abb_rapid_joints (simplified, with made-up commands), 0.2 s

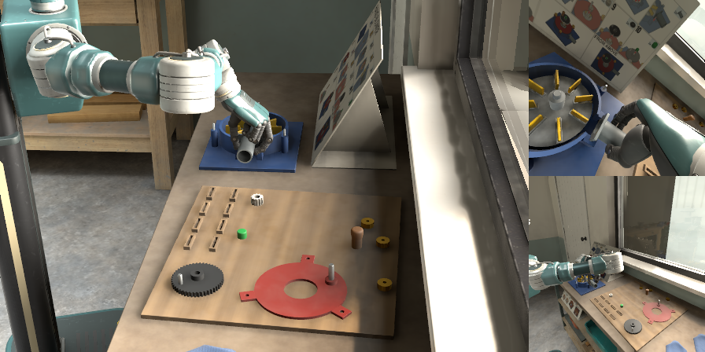R joints 101 50 -110 130 59 -81 103, 447 -121 59, -13 6 -99, 94 -30 -15, 29, tips 15 23 124, 24 67 125, 7 67 126, -10 43 56, -22 42 51. Torso joints 604. Base. Camera 152 -1812 906, 17 86 -47, 98 -21 -3
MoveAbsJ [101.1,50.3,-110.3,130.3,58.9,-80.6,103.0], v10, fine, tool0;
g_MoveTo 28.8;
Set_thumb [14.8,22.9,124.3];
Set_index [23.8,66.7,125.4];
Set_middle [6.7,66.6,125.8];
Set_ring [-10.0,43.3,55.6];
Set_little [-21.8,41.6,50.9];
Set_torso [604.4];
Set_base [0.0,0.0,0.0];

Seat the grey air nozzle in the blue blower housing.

MoveAbsJ [99.6,49.9,-110.8,129.8,57.3,-80.2,103.9], v60, fine, tool0;
g_MoveTo 13.8;
Set_thumb [16.1,40.3,120.1];
Set_index [22.7,58.3,123.4];
Set_middle [6.3,58.4,123.2];
Set_ring [-10.3,42.8,55.7];
Set_little [-21.3,41.2,51.8];
Set_base [0.0,0.1,0.0];
